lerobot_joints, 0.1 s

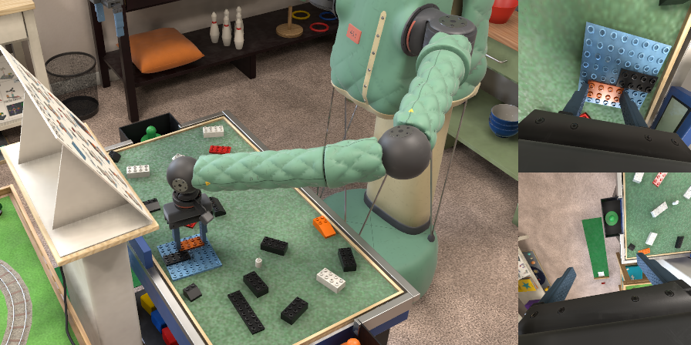R joints 104 59 -86 97 -81 105 -140, 774 -411 370, 0 0 -100, 0 100 0, 110. L joints 90 34 -103 83 91 -77 -53, 893 176 38, 0 0 -100, 98 -21 0, 56. Torso joints 561. Base. Camera 1488 1254 1198, -48 -63 -61, -80 60 1
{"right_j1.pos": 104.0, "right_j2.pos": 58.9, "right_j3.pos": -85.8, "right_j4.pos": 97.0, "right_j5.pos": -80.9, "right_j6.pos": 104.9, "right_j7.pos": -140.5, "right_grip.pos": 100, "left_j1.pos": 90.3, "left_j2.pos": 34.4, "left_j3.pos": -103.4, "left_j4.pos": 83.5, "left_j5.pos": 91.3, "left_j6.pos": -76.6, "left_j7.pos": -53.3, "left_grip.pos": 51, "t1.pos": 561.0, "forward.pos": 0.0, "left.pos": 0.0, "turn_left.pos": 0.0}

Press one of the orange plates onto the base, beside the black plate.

{"right_j1.pos": 104.2, "right_j2.pos": 59.0, "right_j3.pos": -85.7, "right_j4.pos": 97.1, "right_j5.pos": -80.8, "right_j6.pos": 105.0, "right_j7.pos": -140.4, "right_grip.pos": 100, "left_j1.pos": 90.4, "left_j2.pos": 34.6, "left_j3.pos": -103.3, "left_j4.pos": 83.9, "left_j5.pos": 91.2, "left_j6.pos": -76.8, "left_j7.pos": -53.0, "left_grip.pos": 60, "t1.pos": 560.2, "forward.pos": 0.3, "left.pos": -0.1, "turn_left.pos": 0.0}
